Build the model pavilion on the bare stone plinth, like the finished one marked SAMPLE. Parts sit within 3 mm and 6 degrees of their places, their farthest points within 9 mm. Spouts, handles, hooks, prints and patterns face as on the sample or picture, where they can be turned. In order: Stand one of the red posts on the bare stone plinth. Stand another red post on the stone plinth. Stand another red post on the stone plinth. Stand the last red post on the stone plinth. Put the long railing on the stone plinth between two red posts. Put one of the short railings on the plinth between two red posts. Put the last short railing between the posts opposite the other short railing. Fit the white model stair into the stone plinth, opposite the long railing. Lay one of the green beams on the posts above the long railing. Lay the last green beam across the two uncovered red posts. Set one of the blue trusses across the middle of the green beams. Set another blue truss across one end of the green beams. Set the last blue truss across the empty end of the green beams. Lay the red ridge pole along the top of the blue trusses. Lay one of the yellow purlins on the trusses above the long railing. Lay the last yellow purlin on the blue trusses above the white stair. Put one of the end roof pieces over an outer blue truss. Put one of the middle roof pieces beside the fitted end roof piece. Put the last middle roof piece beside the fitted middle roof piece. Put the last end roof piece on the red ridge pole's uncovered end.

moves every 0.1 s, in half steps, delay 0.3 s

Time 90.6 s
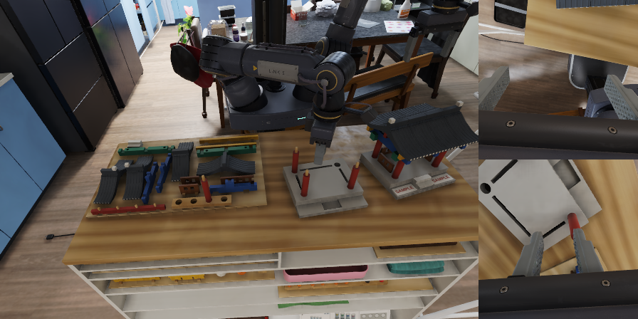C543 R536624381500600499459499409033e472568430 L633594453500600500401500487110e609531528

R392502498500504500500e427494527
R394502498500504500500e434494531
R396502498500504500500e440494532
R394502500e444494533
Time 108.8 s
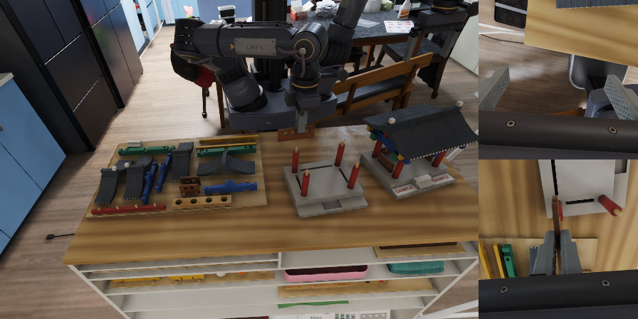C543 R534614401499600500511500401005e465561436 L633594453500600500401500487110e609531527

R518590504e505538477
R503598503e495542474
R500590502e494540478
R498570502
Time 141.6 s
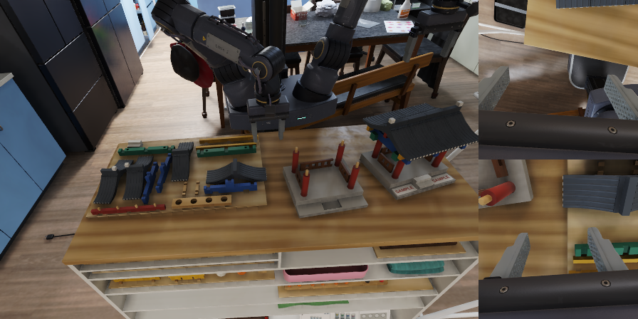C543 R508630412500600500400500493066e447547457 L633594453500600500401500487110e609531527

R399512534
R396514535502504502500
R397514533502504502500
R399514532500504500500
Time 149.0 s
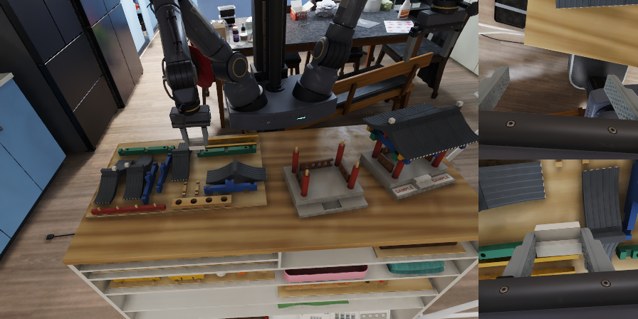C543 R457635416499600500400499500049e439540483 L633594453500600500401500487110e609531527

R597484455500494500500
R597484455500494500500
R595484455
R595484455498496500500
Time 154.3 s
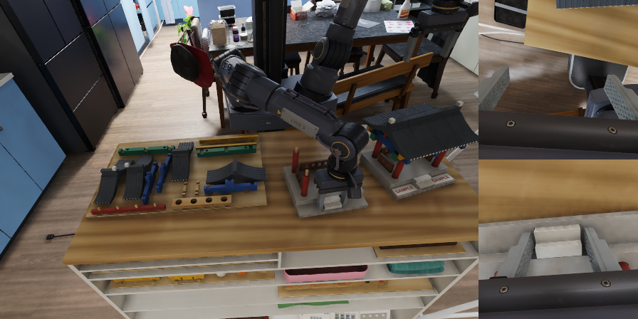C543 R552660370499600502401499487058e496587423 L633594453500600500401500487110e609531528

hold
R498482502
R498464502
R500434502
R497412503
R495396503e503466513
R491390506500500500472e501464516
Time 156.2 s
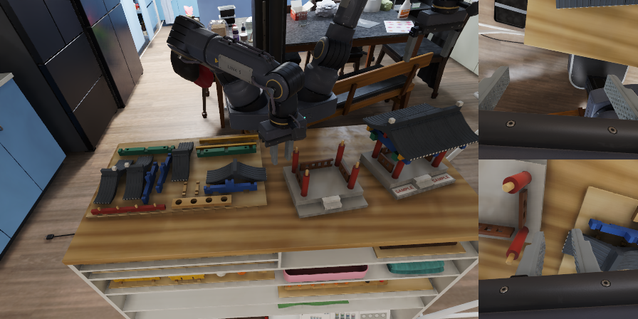C543 R515629388500600500408500461030e457559440 L633594453500600500401500487110e609531527

R397514550500468500500
R397514550500466500500
R400514548500466500500
R400514548502468500500
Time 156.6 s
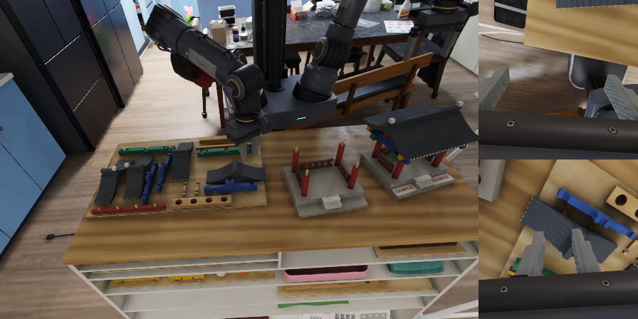C543 R493633398500600500420500440030e441555453 L633594453500600500401500487110e609531527

R398514548502466500500e470484575
R398514548500466500500e474486574
R397516550500466500500e483484572
R397514550500466500500e492484566
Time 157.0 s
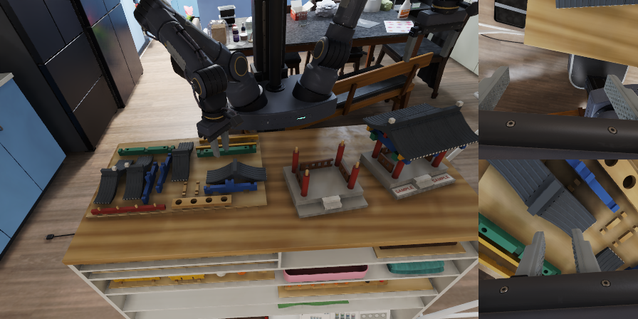C543 R471636408500600500437500422030e432550470 L633594453500600500401500487110e609531527

R400514548500466500500e495488560
R400514548500466502500e497492554
R402514547500468502500
R398514548500468500500
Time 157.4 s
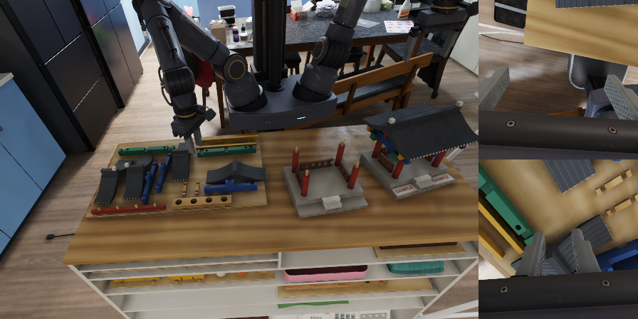C543 R450639418500600500459500409030e428547485 L633594453500600500401500487110e609531527

R400514548500468500500
R397516550500472500500
R405514545500478500500e478518536
R409514544500486502500e476522534
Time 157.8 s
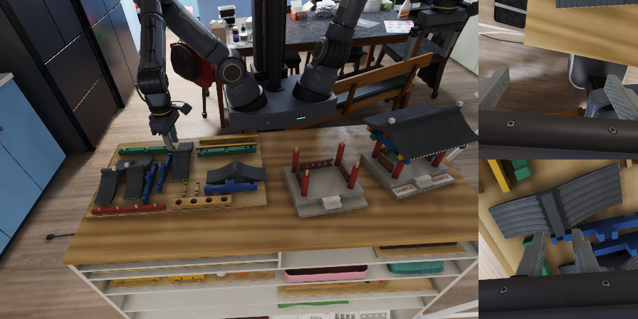C543 R429642428500600500481500402030e427545496 L633594453500600500401500487110e609531527

R429512536500492502500
R447512528
R468510516
R482506508
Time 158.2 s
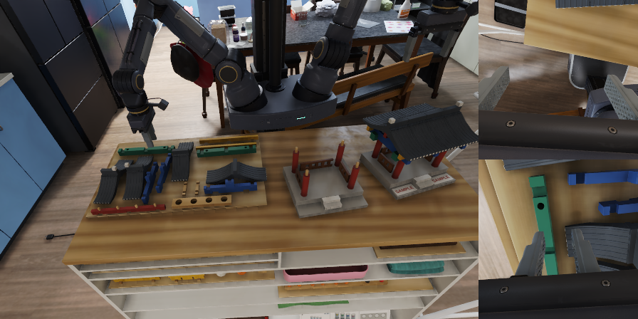C543 R406646439500600500498500400030e422550505 L632594453500600500401500487110e609531527

R495502505
R500500502
hold
hold
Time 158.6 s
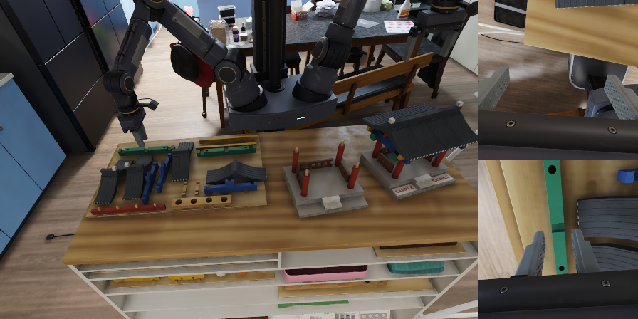C543 R400648441500600500499500400030e421551507 L632594453500600500401500487110e609531527

hold
hold
hold
R504498501
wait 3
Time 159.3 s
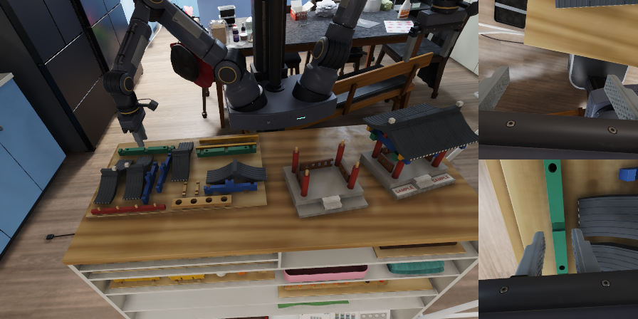C543 R400648442500600500499500400030e421551506 L632594453500600500401500487110e609531527

R502514502
R502530502
R500542500
R500546502
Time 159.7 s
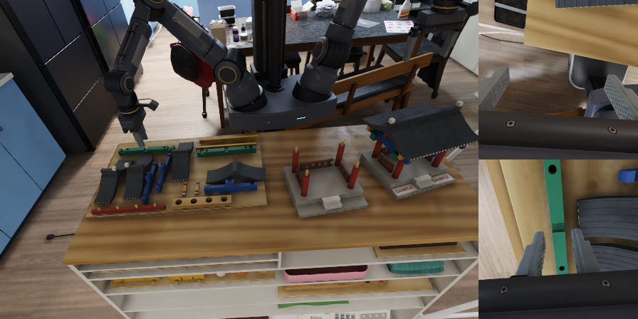C543 R400649442500600500499500400030e420552506 L633594453500600500401500487110e609531527

R502536500
R502522502
R500508502
R500502502
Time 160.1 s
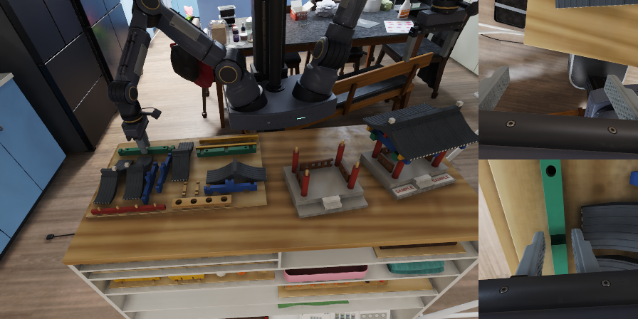C543 R400658442500600500499500400030e417555505 L632594453500600500401500487110e609531527

hold
R502498500500500500470
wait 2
R500498502
hold
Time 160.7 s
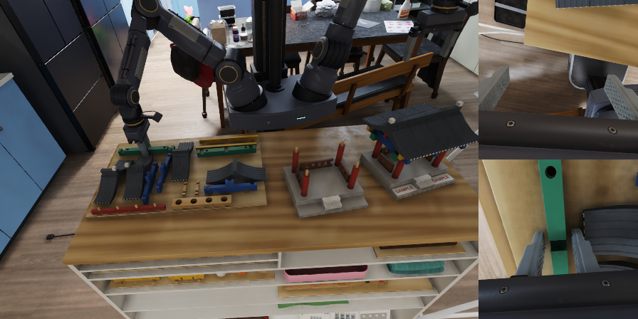C543 R400660441500600500499500400030e416557504 L632594453500600500401500487110e609531527

hold
hold
hold
R502490500
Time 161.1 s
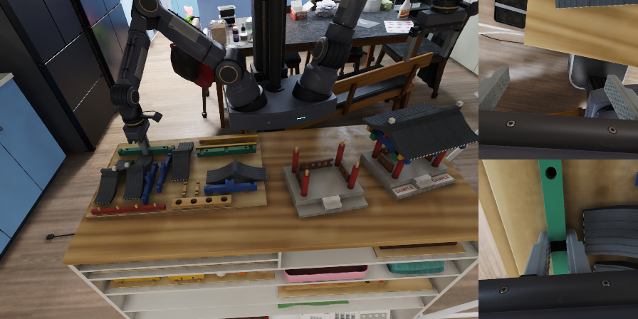C543 R400660441500600500499500400017e416557504 L632594453500600500401500487110e609531527

R502478500
R508456500
R521436498e531464509
R549430490
R575436483
R595454477
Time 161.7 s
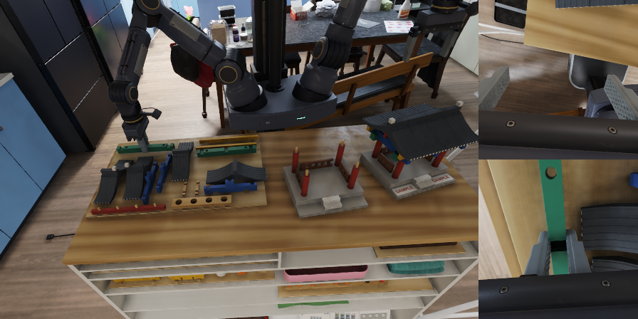C543 R400655441500600500499500400017e418554505 L632594453500600500401500487110e609531527

R603472475500498500500
R605482475
R610482474500496498500
R608482474500496498500e511494478
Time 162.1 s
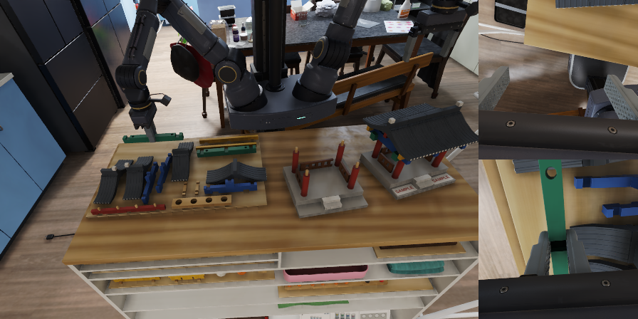C543 R415642438499600500499500400017e429544504 L633594453500600500401500487110e609531527

R608482474500496498500e503502476
R608484474500496500500e496506469
R608482474e490510459
R608482474498496500500
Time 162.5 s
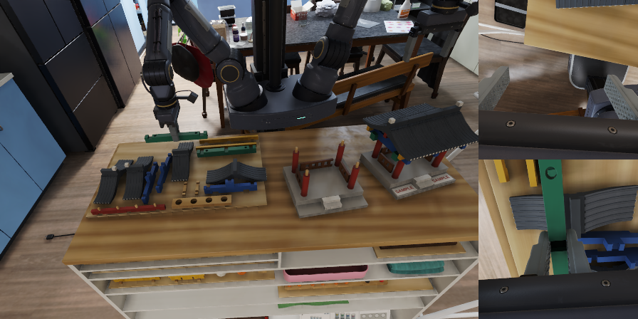C543 R437639432500600500502500400017e434540499 L633594453500600500401500487110e609531527

R608484474500496498500
R608484474500496498500
R608482474
R608482474498496500500
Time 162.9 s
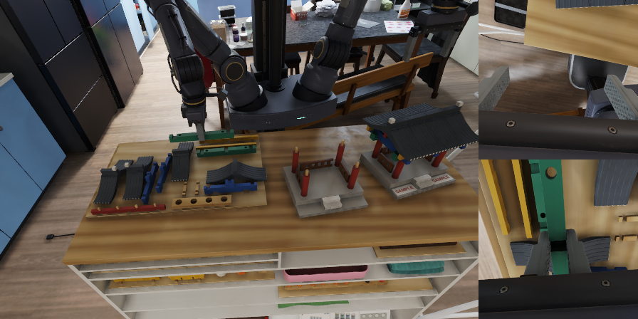C543 R460635426499600500504500400017e433542490 L633594453500600500401500487110e609531527

R610482474e519530410
R610482474500496498500e530532408
R607482476500496498500e543528413
R607482476498496500500e554524417
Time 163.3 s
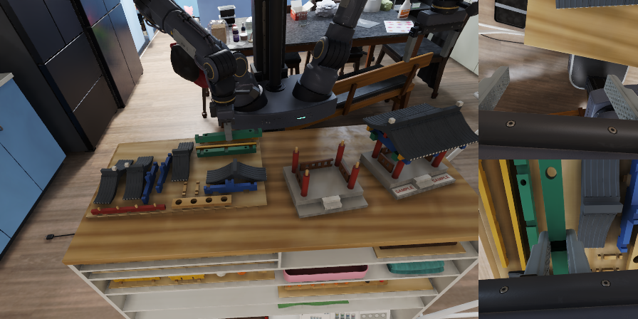C543 R483632420499600500507500400017e433547474 L633594453500600500401500487110e609531527

R607482476498496500500e564522421
R608482474498496500500e573524425
R608482474498494500500
R607482476
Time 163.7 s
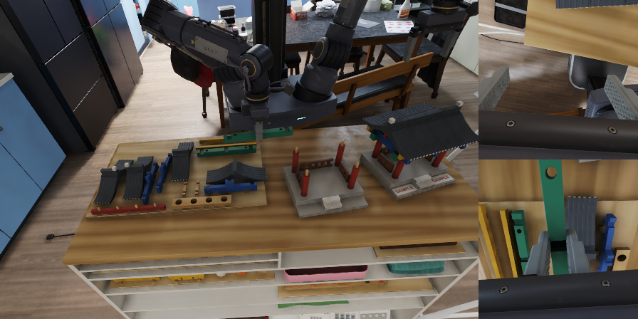C543 R509628413499600500510500400017e445554451 L633594453500600500401500487110e609531527

R605484475500498498500
R590490478
R575494483
R553502489
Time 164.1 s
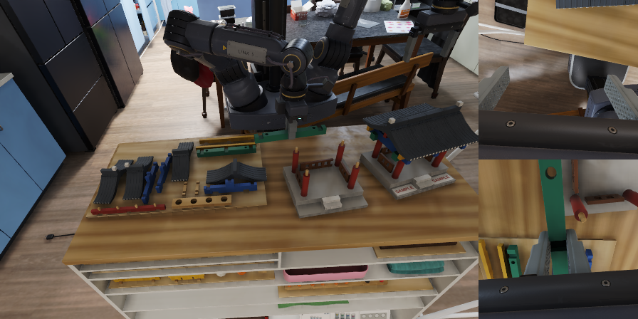C543 R530625408499600500513500401017e459558440 L633594453500600500401500487110e609531527

R532510494498500500500e530518484
R511514496
R502512500
hold
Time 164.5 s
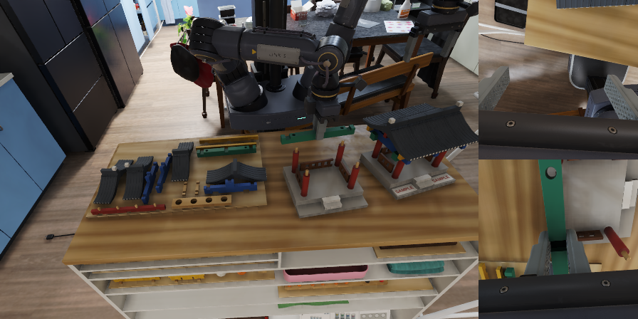C543 R546624404500600501513501401017e474561434 L633594453500600500401500487110e609531528

hold
hold
hold
hold
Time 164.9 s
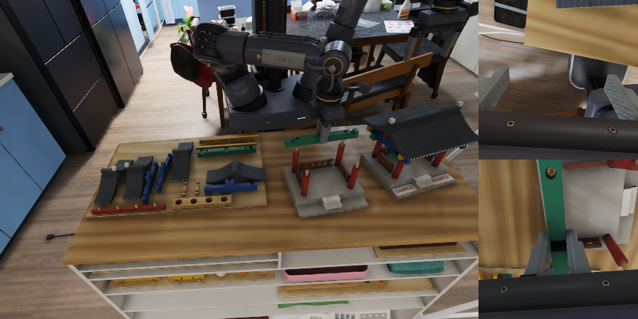C543 R548626403500600500513500401017e476563433 L633594453500600500401500487110e609531528

R495500503
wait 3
R498504502
R498510502
R498512502
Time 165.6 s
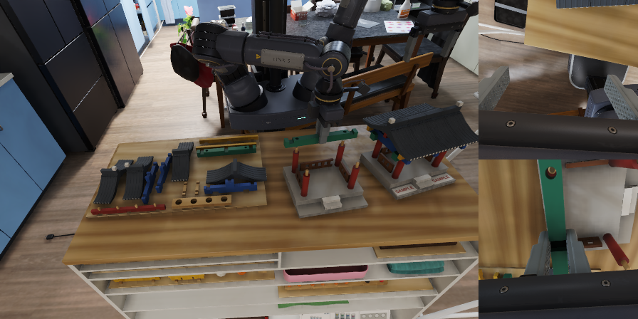C543 R548627403500600500513500401017e475563433 L633594453500600500401500487110e609531527

R500510502
R500508502
R498508502
R498510502
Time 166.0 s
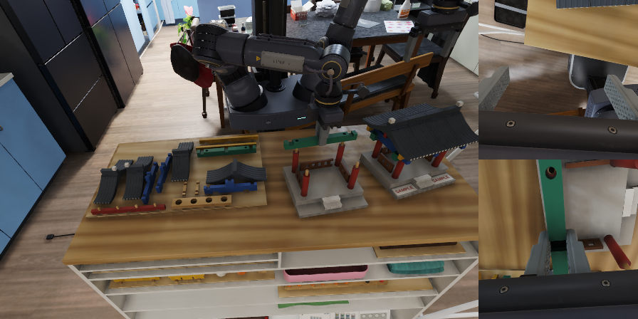C543 R548629403500600500513500401017e475564432 L633594453500600500401500487110e609531527

R498514502
R498518502
R498522502
R498520502
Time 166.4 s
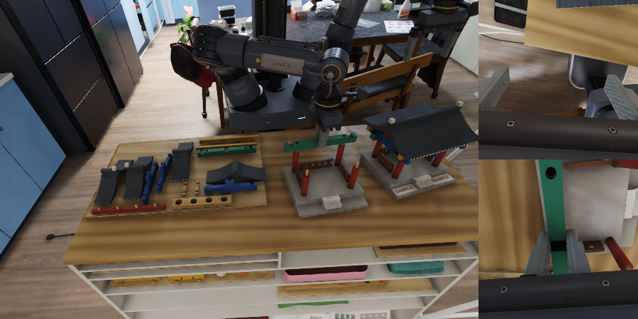C543 R548631403500600500513500401017e475564432 L633594453500600500401500487110e609531527

R498516502
hold
R494510501
hold
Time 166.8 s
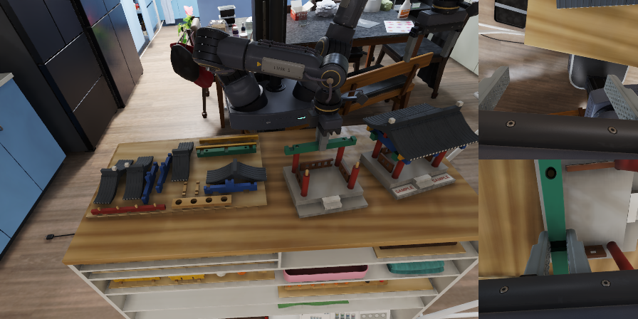C543 R548634403500600500513500401017e475566431 L633594453500600500401500487110e609531527

hold
R490510500
R488510499
hold
R488510499
hold
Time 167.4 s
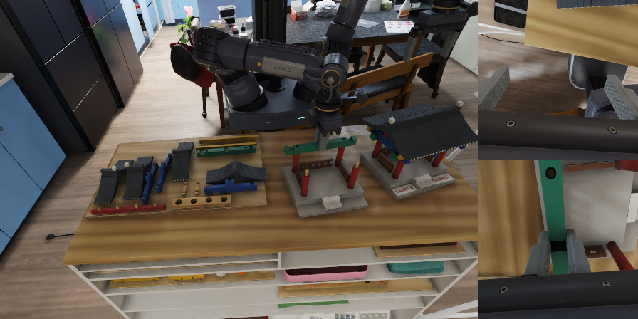C543 R548634403500600500513500401017e475566431 L633594453500600500401500487110e609531527

hold
R488512499
R486512499
hold
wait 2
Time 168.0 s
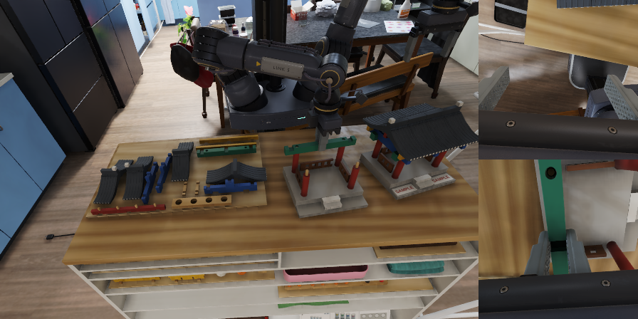C543 R548634403501600500513500401017e475565431 L633594453500600500401500487110e609531527

R492506500502500502510
R496502499502500502509
R498502502
hold
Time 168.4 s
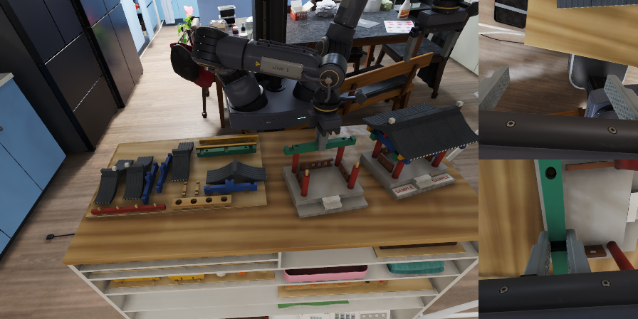C543 R548634403501600500513500401017e474566431 L633594453500600500401500487110e609531527

R498500502498500502500
hold
hold
hold
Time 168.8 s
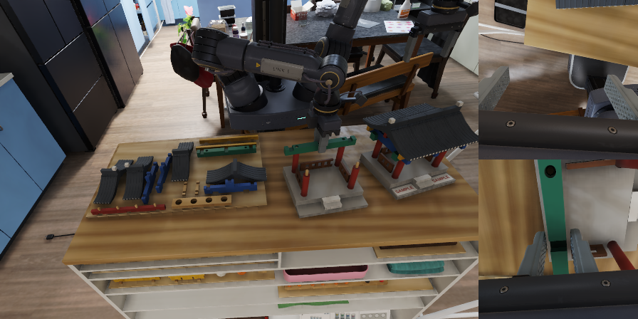C543 R548634403500600501513501401026e475566431 L633594453500600500401500487110e609531527

R498484502
R497468503
R495446505e498486510
R486434507500500500497e491482512
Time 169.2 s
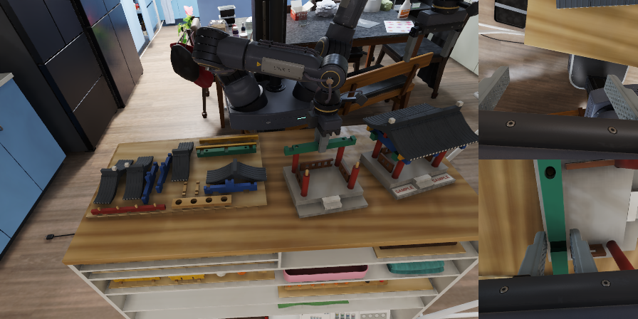C543 R548634403500600500513500401026e475565431 L633594453500600500401500487110e609531527

R466452515
R442484524
R422514532502502500500
R408530538502504500500
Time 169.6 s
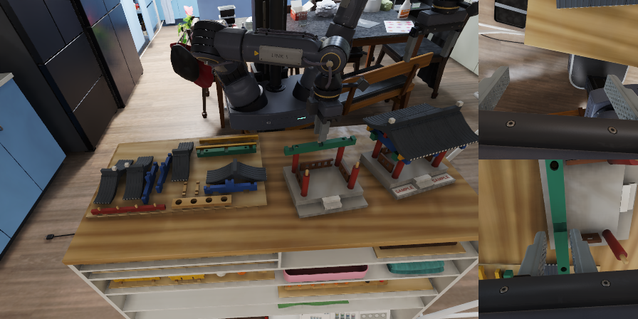C543 R546622404500600500513500401026e474562434 L633594453500600500401500487110e609531528

R406536539500504500500
R405536541500504500500e420486549
R405538541500504500500e424488551
R406538539500504500500e433486557
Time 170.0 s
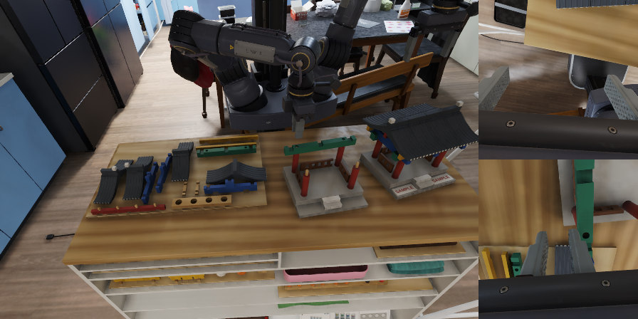C543 R529626411500600500511500401023e460557440 L633594453500600500401500487110e609531527

R404538539500506500500e439482565
R406536539e447482568
R405538541502504500500e452482574
R405536541502504500500e462482574
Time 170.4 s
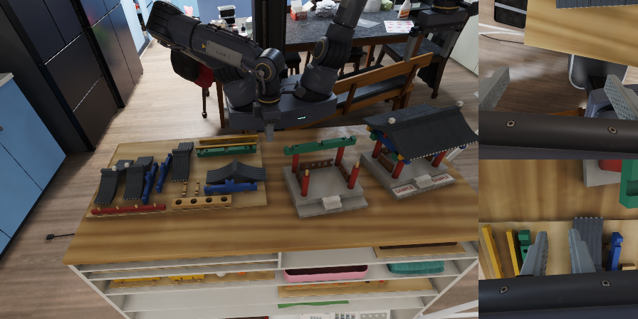C543 R509634419500600499508499400023e444554452 L633594453500600500401500487110e609531527

R408536540500504500500e470482573
R417532536500504500500
R435526529
R451518520
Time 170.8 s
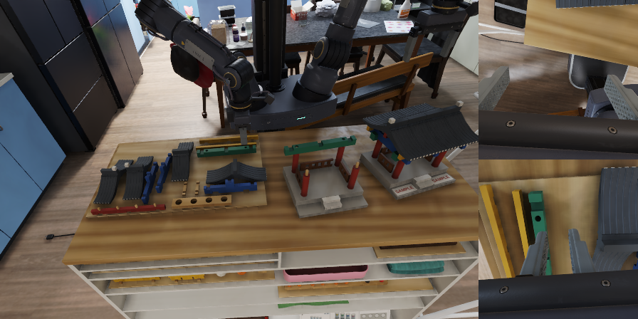C543 R487643429500600500505500400023e432549472 L633594453500600500401500487110e609531527

R468510514
R482506508
R493502505
hold
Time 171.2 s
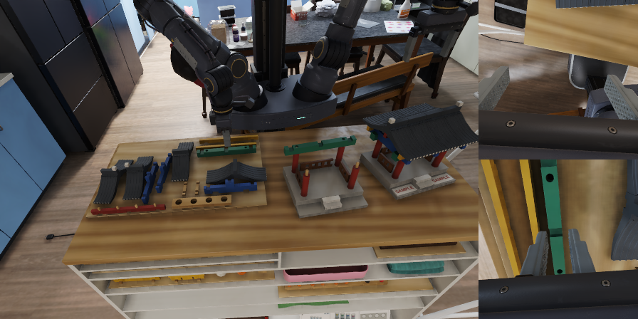C543 R476648433501600500503500400023e431546480 L633594453500600500401500487110e609531527

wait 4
R502500502
hold
hold
hold
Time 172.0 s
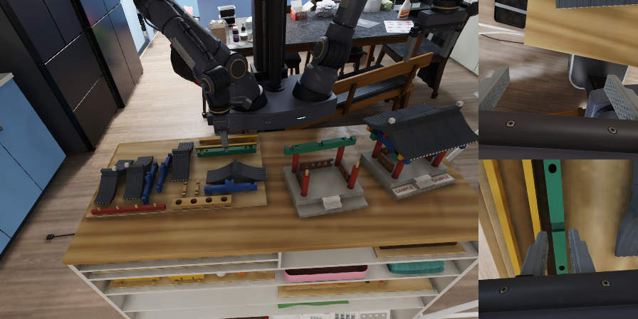C543 R475648433500600500503500400023e431546481 L633594453500600500401500487110e609531527

R500508502
R500518502
R500526502
R500526502
R500524502
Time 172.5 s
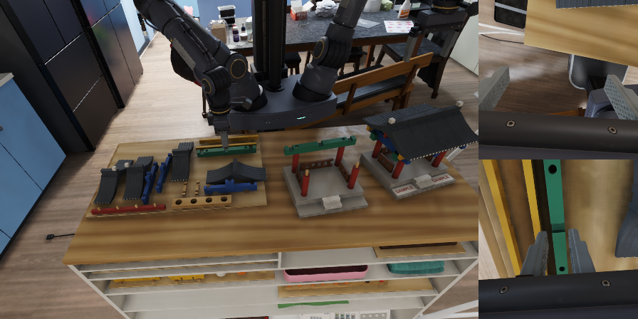C543 R475649434500600500503500400023e430546481 L633594453500600500401500487110e609531527

R500520502
R502520502
R500518502
R500516502
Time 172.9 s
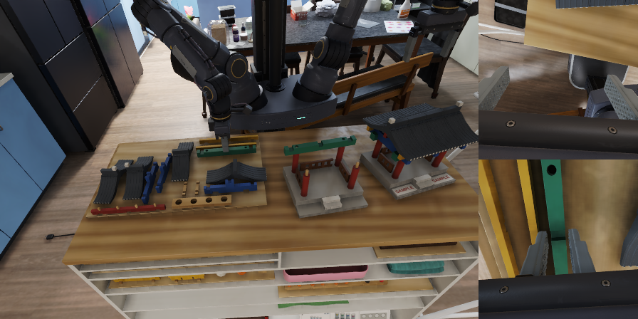C543 R475655433500600500503500400023e428550475 L633594453500600500401500487110e609531527

R500512502
hold
hold
hold
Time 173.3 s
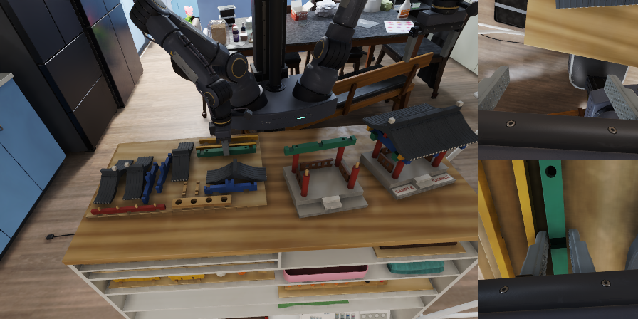C543 R475659434500600500503500400023e427553473 L633594453500600500401500487110e609531527

R500498502500500500477
hold
hold
hold
hold
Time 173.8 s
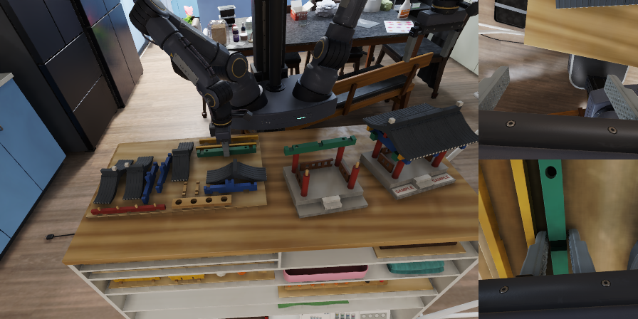C543 R475660434500600500503500400023e427553473 L633594453500600500401500487110e609531527

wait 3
R500486502
R500466502e505484524
R507438497e514468540
R516418491e526462542
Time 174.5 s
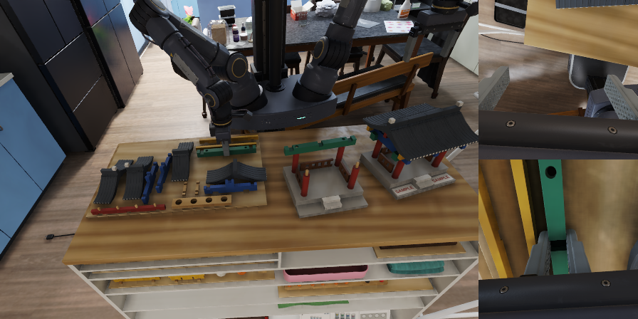C543 R475659434500600500503500400017e427552473 L633594453500600500401500487110e609531527

R535410479e528470520
R552418466e519490486
R570434451500498500500e514512446
R579452445500496500500e515526417
